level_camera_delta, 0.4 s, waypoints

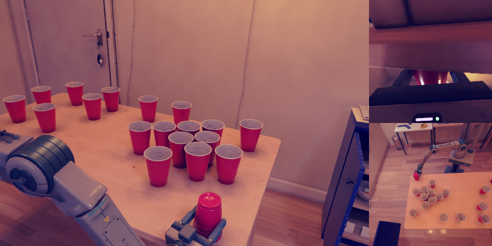R 81 563 604, 59 -15 79, -80 0 60, 73. Base. Camera 620, 1 43 90, 100 -3 0

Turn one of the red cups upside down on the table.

R500500500500500500512 B500500500
